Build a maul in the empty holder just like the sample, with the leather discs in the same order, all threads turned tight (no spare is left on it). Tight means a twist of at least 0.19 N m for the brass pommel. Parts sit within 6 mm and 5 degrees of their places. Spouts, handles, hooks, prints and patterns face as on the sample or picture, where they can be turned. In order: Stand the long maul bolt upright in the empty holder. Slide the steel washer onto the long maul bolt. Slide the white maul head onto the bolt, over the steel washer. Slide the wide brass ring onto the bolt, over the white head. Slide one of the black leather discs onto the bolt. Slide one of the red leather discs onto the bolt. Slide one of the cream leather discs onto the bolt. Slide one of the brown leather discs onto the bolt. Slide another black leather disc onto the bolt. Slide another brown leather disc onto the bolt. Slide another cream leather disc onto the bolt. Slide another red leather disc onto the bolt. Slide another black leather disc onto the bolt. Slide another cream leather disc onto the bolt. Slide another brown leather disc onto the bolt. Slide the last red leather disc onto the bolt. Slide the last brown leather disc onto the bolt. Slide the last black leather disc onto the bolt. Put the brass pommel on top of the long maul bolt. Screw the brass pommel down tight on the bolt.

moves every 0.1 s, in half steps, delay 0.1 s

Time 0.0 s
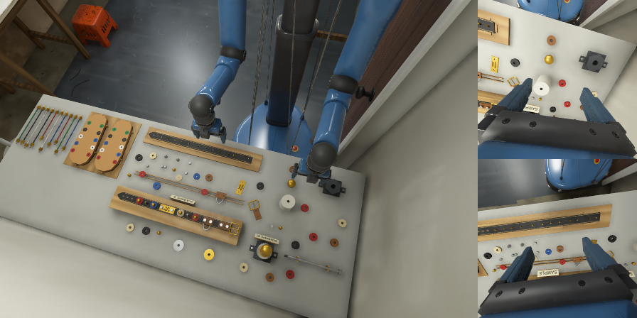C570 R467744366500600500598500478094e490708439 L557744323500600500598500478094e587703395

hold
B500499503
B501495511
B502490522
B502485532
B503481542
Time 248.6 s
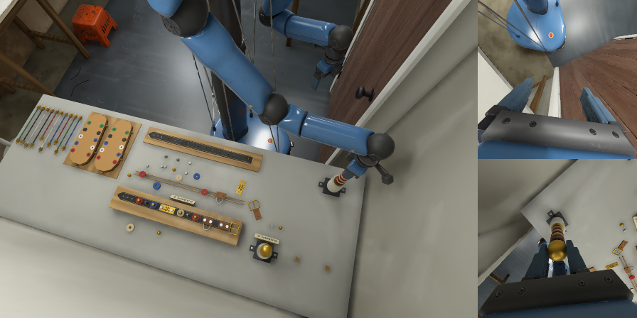C570 R593735326500600500434500425035e523684361 L582738425500600500581500559094e528701480

R500500500500582500500
R500500500500574500500
R500500500500550500500
R500500500500538500500
R500500500500536500500
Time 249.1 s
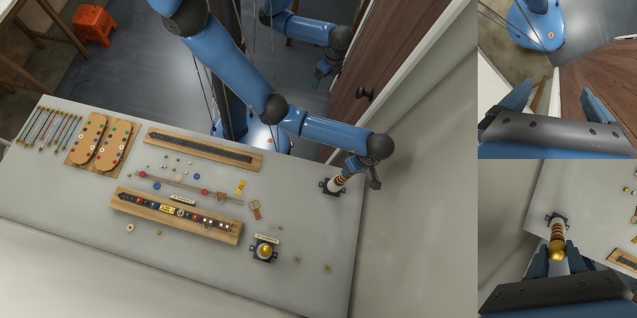C570 R594735326500600501405500469035e523684361 L582738425500600500581500559094e528701480

R500500500500536500500
R500500500500540500500
R500500500500566500500
R500500500500588500500
R500500500500574500500
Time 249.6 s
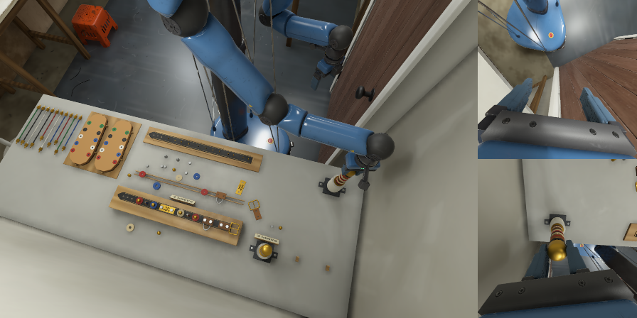C570 R594735326500600501401500512035e522684361 L582738425500600500581500559094e528701480

R500500500500550500500
R500500500500540500500
R500500500500536500500
R498500501500536500500
R498500501500540500500
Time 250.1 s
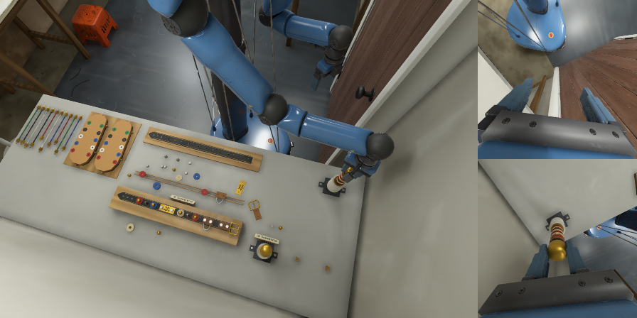C570 R594735326501600500420500560035e522684361 L582738425500600500581500559094e528701480

R500500500500566500500
R500500500500588500500
R500500500500574500500
R499500498500550500500
R499500498501540502500
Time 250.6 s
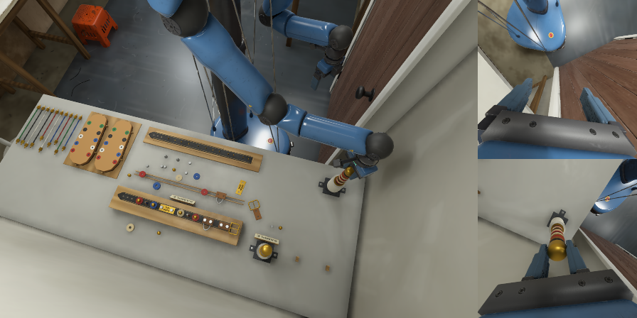C570 R594735326501600500468500595035e522685362 L582738425500600500581500559094e528701480

R500500500501536502500
R498500501498536501500
R498500501498536501500
R500500500500536500500
R500500500500534500500
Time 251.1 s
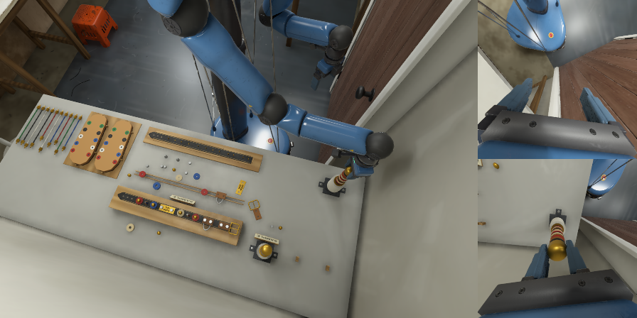C570 R594735326501600500503500600035e522685362 L582738425500600500581500559094e528701480

R500500500500534500500
R500500500500536500500
R498500501500536500500
R498500501500540500500
R500500500501566502500
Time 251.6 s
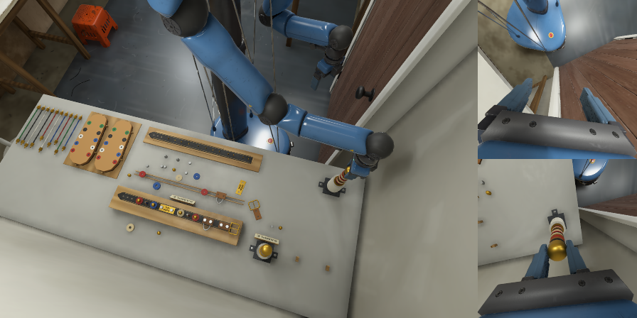C570 R594735325501600500533500594035e522685362 L582738425500600500581500559094e528701480

R500500500501588502500
R498500501500576500500
R498500501500550500500
R500500500501538502500
R500500500501536502500
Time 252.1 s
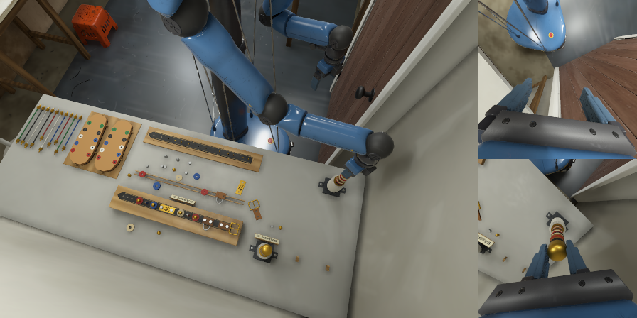C570 R594735326500600499583500555035e522685362 L582738425500600500581500559094e528701480

R498500501500536500500
R498500501500540500500
R500500500500566500500
R500500500501588502500
R500500500501576502500
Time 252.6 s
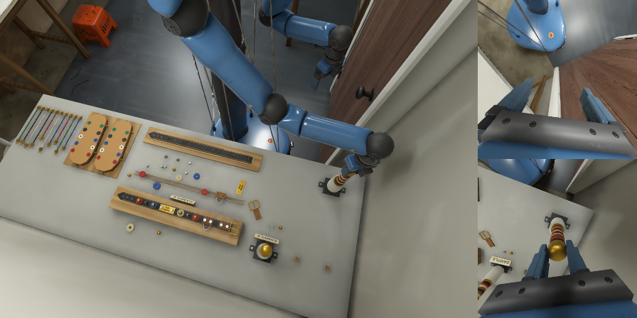C570 R594735325500600499599500514035e522684362 L582738425500600500581500559094e528701480

R498500501500550500500
R498500501500538500500
R498500501500536500500
R500500500501536502500
R500500500501540502500
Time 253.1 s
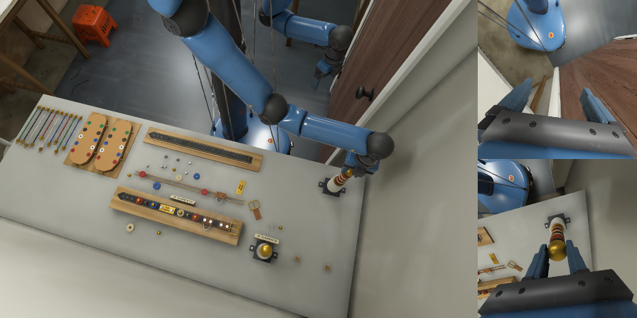C570 R594735325500600500594500466035e522684362 L582738425500600500581500559094e528701480

R498500501500566500500
R498500501500588500500
R500500500501574502500
R500500500501550502500
R498500501500540500500
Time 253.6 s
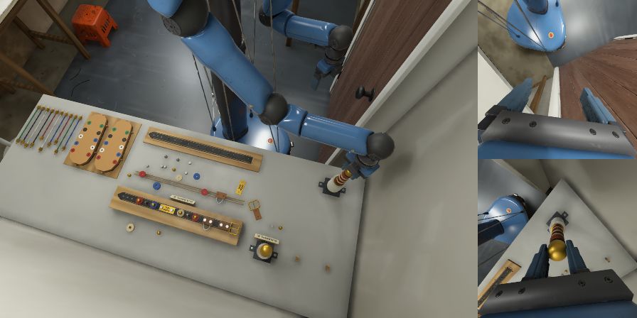C570 R594735325500600500556500417035e523684361 L582738425500600500581500559094e528701480

R498500501500536500500
R500500500501536502500
R500500500501540502500
R498500501500566500500
R498500501500586500500
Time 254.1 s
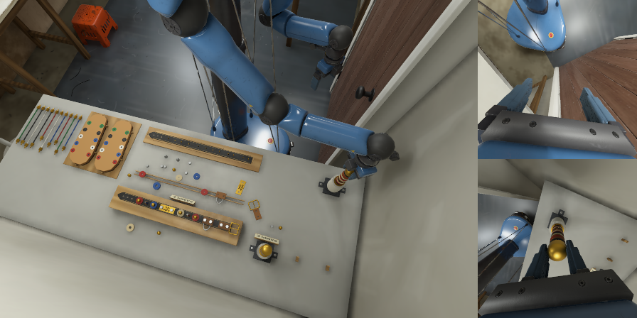C570 R594735325500600500522500402035e523684361 L582738425500600500581500559094e528701480

R500500500500560500500
hold
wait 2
R500500500500500500510
R500500500500500500509
hold
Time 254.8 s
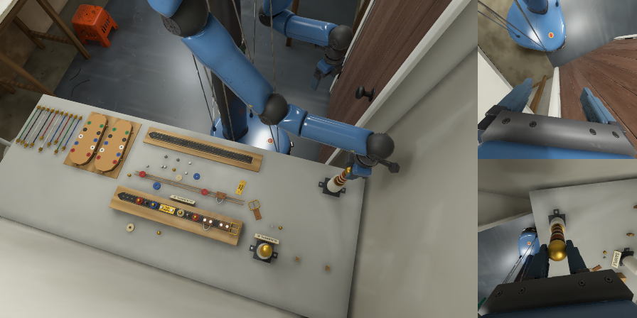C570 R594735325500600500480500402035e523684361 L582738425500600500581500559094e528701480

hold
hold
hold
R498498501500476500500
R498498501500432500500
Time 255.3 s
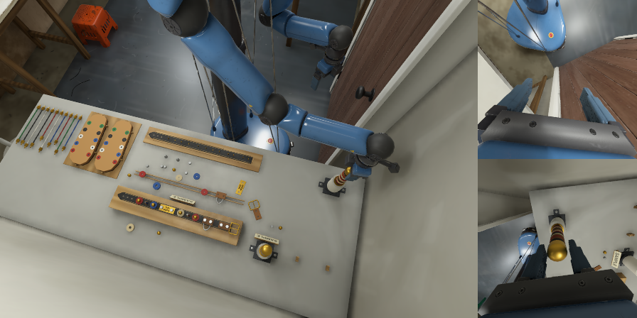C570 R594736325500600500483500402044e523684361 L582738425500600500581500559094e528701480

R500500500500402500500
R500500500500392500500
R500498500500390500500
R500500500500390500500
R500500500500392500500
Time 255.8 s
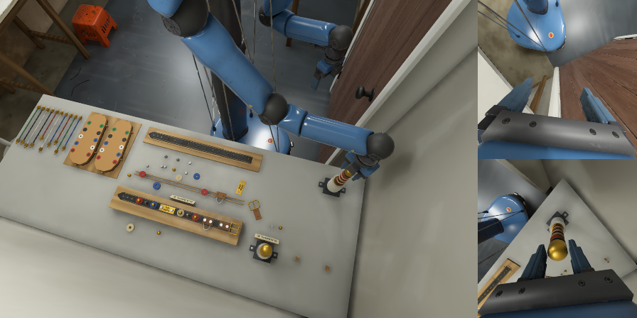C570 R593735325500600500569500428044e523684361 L582738425500600500581500559094e528701480

R500500500500392500500
R500498500500390500500
R500498500500390500500
R500500500500392500500
R500500500500392500500
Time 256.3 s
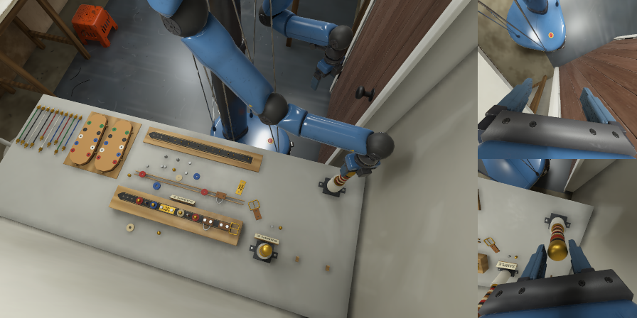C570 R593735325500600499597500522044e522684362 L582738425500600500581500559094e528701480

R500500500500390500500
R500500500500390500500
R500500500500392500500
R500498500500392500500
R498498501500390500500
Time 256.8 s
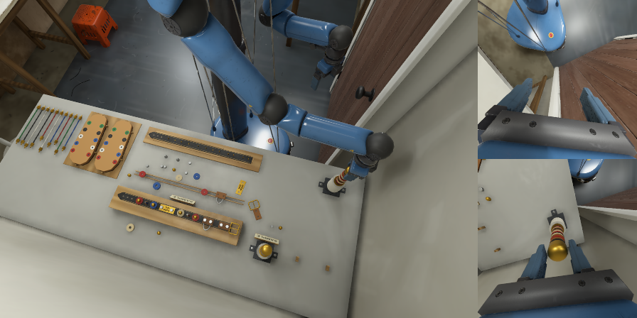C570 R594736325501600500531500595044e522685362 L582738425500600500581500559094e528701480

R500500500500390500500
R500500500500390500500
R500498500500392500500
R500500500500392500500
R500500500500390500500
